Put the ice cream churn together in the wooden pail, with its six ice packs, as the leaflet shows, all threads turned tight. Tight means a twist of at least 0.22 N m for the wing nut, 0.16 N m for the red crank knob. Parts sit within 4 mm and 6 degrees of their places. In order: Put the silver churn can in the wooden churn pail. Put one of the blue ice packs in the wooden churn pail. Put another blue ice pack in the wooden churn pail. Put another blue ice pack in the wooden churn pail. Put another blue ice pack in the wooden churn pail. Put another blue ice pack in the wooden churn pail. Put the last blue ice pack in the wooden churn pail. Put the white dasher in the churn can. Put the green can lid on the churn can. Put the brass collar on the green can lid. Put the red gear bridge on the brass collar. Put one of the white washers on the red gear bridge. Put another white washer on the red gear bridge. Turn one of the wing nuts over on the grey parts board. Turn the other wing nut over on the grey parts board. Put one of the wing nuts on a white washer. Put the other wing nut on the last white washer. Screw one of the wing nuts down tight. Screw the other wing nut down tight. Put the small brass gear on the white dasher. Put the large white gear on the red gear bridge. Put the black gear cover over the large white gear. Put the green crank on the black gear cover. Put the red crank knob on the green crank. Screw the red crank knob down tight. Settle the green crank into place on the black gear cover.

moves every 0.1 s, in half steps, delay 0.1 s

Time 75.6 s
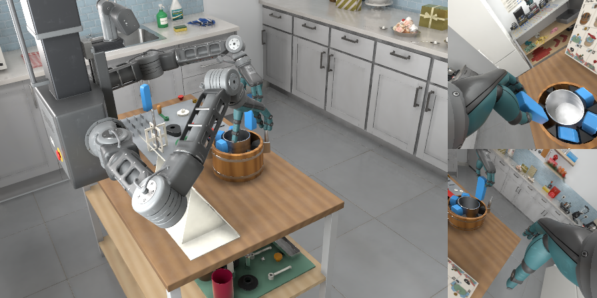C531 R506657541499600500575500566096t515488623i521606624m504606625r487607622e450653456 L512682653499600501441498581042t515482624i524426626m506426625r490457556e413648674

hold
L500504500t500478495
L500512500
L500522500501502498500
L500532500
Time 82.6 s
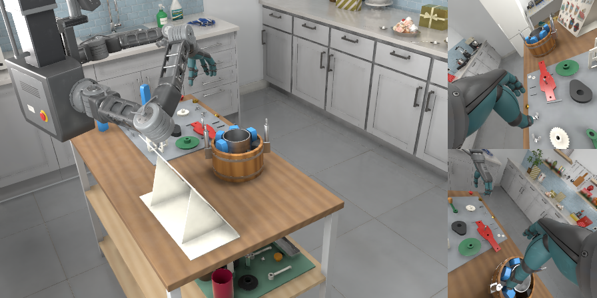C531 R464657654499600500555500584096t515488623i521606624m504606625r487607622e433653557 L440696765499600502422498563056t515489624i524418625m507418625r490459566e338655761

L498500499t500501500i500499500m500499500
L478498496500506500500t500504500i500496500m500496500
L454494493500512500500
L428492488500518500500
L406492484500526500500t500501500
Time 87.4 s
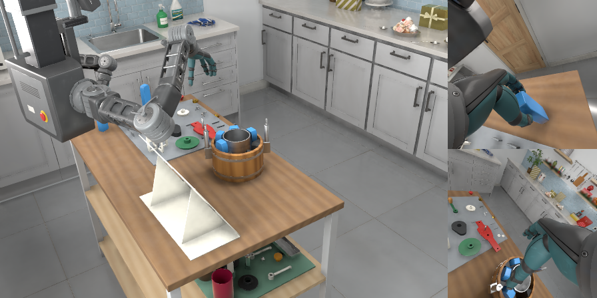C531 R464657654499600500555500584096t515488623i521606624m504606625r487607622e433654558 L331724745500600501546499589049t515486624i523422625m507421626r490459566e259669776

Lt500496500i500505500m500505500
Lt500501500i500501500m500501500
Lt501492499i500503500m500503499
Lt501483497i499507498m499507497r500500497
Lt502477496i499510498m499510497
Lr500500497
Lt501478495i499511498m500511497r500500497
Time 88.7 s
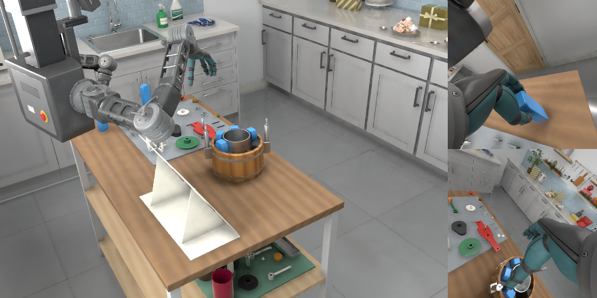C531 R464657654499600500555500584096t515488623i521606624m504606625r487607622e433654558 L331724745500600501546499589042t515482624i523426625m506426625r490459558e259669776

L501470502r500499498
L500456500
L500434500
L502414499e501472504
L501404502e506466505
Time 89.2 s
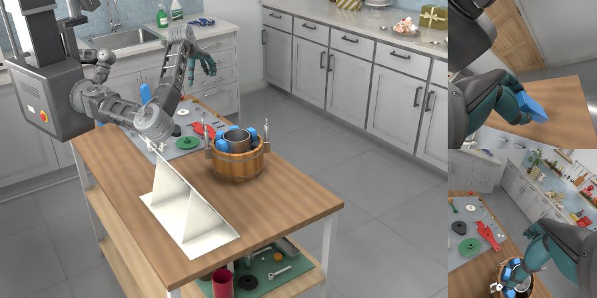C531 R464657654499600500555500584096t515488623i521606624m504606625r487607622e433653558 L331711745500600501546499589042t515482624i523426625m506426625r490458556e259665777

L500402500e512468505
L500404500e510472505
L500410500
L500428500
L500452500
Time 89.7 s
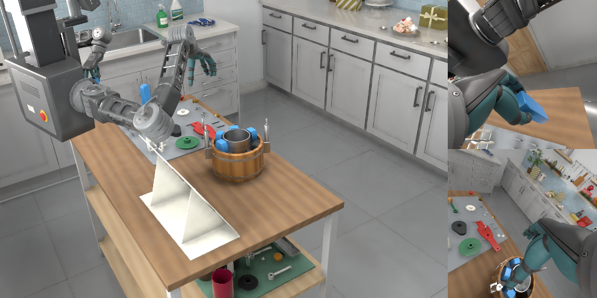C531 R464657654499600500555500584096t515488623i521606624m504606625r487607622e433653558 L332686745501600501546499589042t515482624i523426625m506426625r490458556e262657778

L500476500
hold
hold
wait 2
B500499500
B499494498
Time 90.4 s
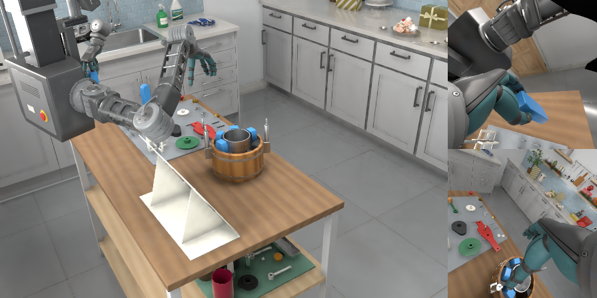C531 R464657654499600500555500584096t515488623i521606624m504606625r487607622e433653557 L332681745500600501546499589042t515482624i523426625m506426625r490458556e263657778

B496486494
B493476489
B490465484
B488456481
B487449478
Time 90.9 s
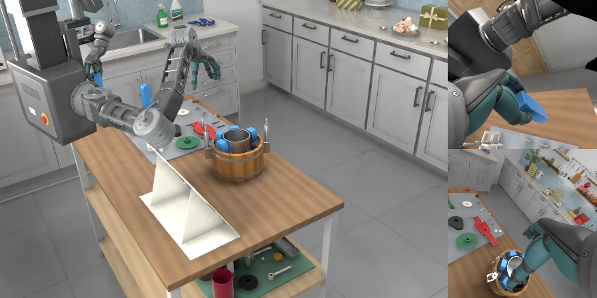C531 R470657638499600500558500581096t515488623i521606624m504606625r487607622e437653539 L342681734500600501550499587042t515482624i523426625m506426625r490458556e277657767

B487443476
B487439474
B487436472
B489434472
B490435472
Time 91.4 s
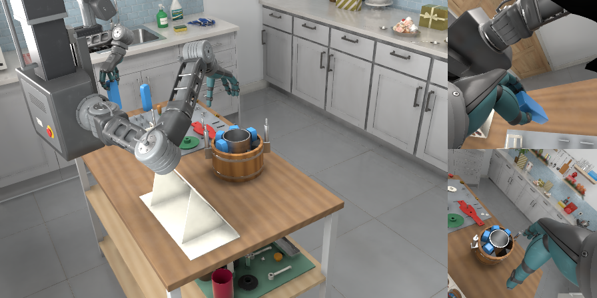C531 R487657595499600500566500575096t515488623i521606624m504606625r487607622e444653499 L368681703500600501558499582042t515482624i523426625m506426625r490458556e308657743

B491438473
B494442475
B496448478
B497456481
B498465485
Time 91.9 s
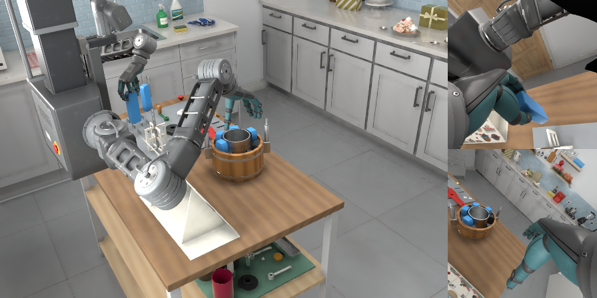C531 R502657554499600500573500569096t515488623i521606624m504606625r487607622e449653465 L394681673500600501565499576042t515482624i523426625m506426625r490458556e336657719

B499474489
B499484493
hold
hold
hold
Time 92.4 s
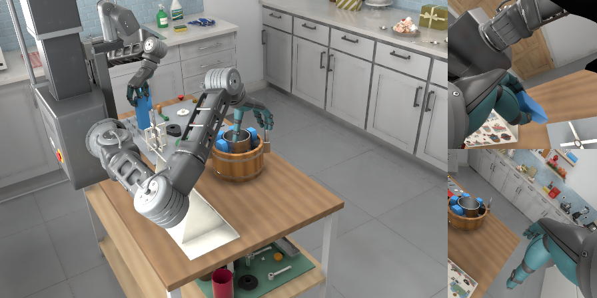C531 R506657541499600500575501567096t515488623i521606624m504606625r487607622e451653456 L401681663500600501568499574042t515482624i523426625m506426625r490458556e343657713

hold
hold
hold
hold
L513484494500492500500
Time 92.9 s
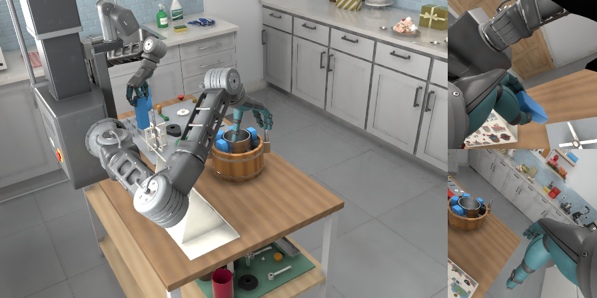C531 R505657542499600500575500567096t515488623i521606624m504606625r487607622e451653456 L401681664500600501568499574042t515482624i523426625m506426625r490458556e343657713

L527468486500482500500
L544454479500474500500
L555446476500466500500
L562444476499462498500
L564450475499462498500
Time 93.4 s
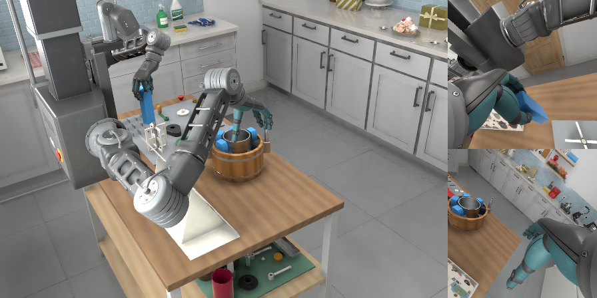C531 R506657542499600500575501567096t515488623i521606624m504606625r487607622e451653456 L411671659500600501549499587042t515482624i523426625m506426625r490458556e353652713

L562456476500462500500e538476493
L562462476500462500500e535470490
L560466476499462498500
L556470477499462498500
L556472477499462498500
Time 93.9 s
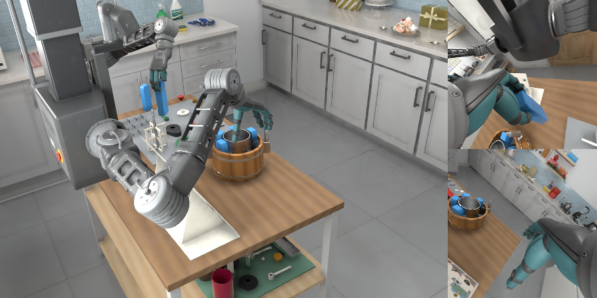C531 R506657542499600500575501567096t515488623i521606624m504606625r487607622e451654457 L428660652500600501515499599042t515482624i523426625m506426625r490458556e363646710

L556478477500462500500
L554480478499462498500
L552482479499462498500
L552484479500462500500
L552486479500462500500e518474489
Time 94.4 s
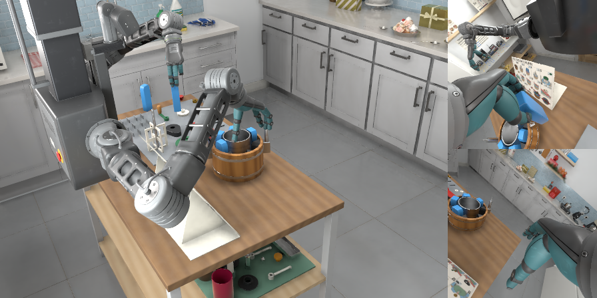C531 R505657542499600500575501567096t515488623i521606624m504606625r487607622e451654457 L443654646500600501479499598042t515482624i523426625m506426625r490458556e370641707

L552488479499462498500e516474489
L552490479499462498500e517474487
L552494479499462498500
L553494480501460498500
L552496479502462499500
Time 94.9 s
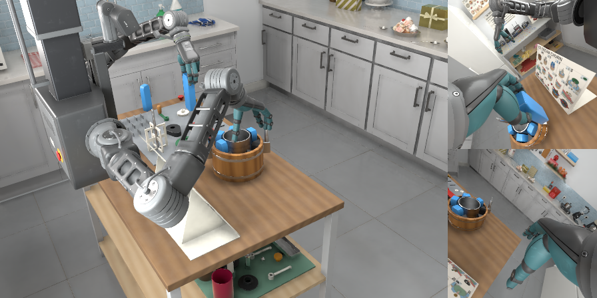C531 R506657542499600500575501567096t515488623i521606624m504606625r487607622e451653456 L458652641500600501445499584042t515482624i523426625m506426625r490458556e375634703

L554500478500462500500
L556502477499462498500
L556504477499462498500
L556508477499462498500
L558514477500462500500e530472468
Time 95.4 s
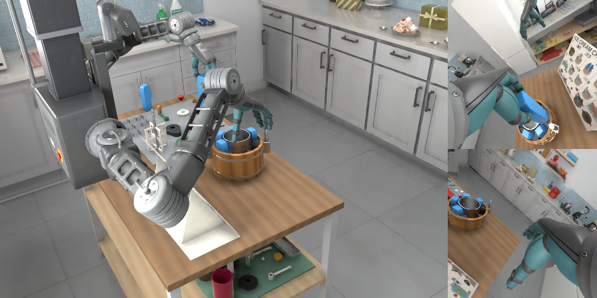C531 R505657542499600500575501567096t515488623i521606624m504606625r487607622e451653456 L473652635499600500419499558042t515482624i523426625m506426625r490458556e384628697

L559518474500462500500e533470463
L562524476501462498500e536476460
L560534476501462498500e538482458
L558544477500460500500
L554556478500460500500
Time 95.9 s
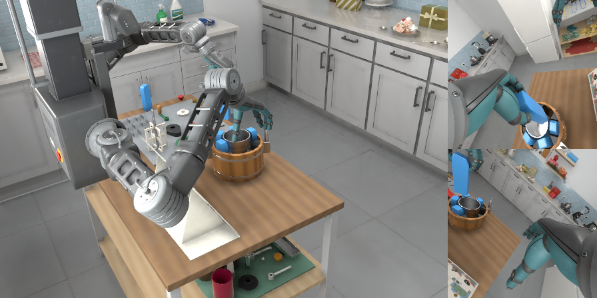C531 R506657542499600500575501567096t515488623i521606624m504606625r487607622e451654457 L490660628500600500403500525042t515482624i523426625m506426625r490458556e394622685

L546566480500462500500
L532570487500466500500
L519566492502472499500e520502477
L508556498501480498500e513500486
L504542499499488498500
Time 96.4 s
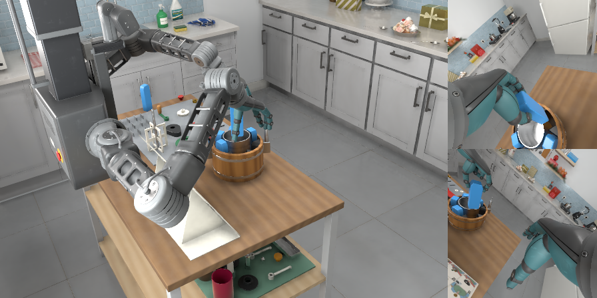C531 R506657542499600500575500567096t515488623i521606624m504606625r487607622e451653456 L499677624499600500400499494042t515482624i523426625m506426625r490458556e402623678

L500524500500494500500
L500506500
hold
hold
L500508500
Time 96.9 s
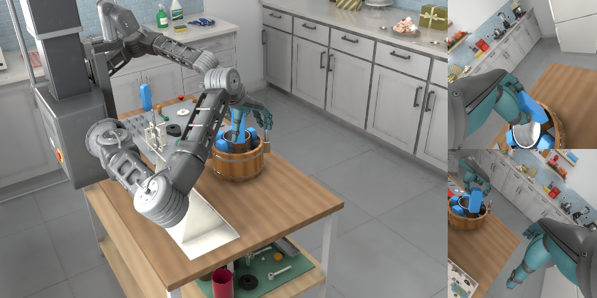C531 R506657542499600500575500567096t515488623i521606624m504606625r487607622e451653456 L499681624500600500400500490042t515482624i523426625m506426625r490458556e402624677

L500516500502498499500
L500526500
L500536500
L500552500
L500566500e510520499
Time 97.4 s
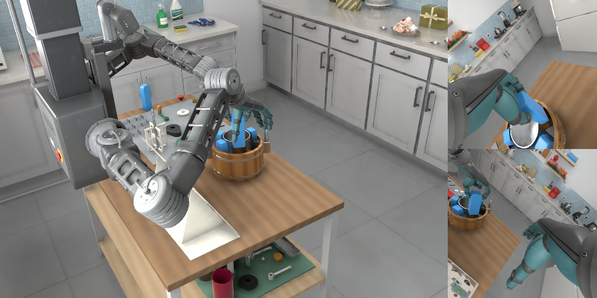C531 R506657542499600500575500567096t515488623i521606624m504606625r487607622e451653456 L499688624500600501401500489042t515482624i523426625m506426625r490458556e404627678

L500574500e512524499
L500574500e513528500
L500576500e515532500
L500576500e516536497
L500564500e513530496
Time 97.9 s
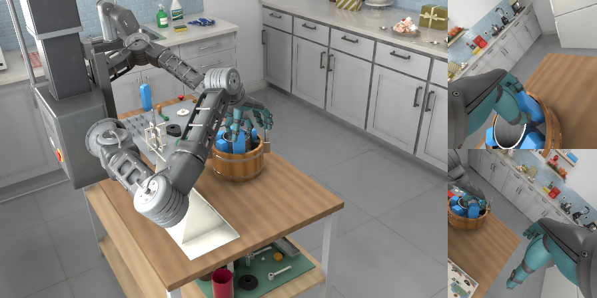C531 R506657542499600500575500567096t515488623i521606624m504606625r487607622e451653456 L499707624500600501401500489042t515482624i523426625m506426625r490458556e407633678

L500550500e510524497
L501534502e506516498
L500524500
L500510500
hold
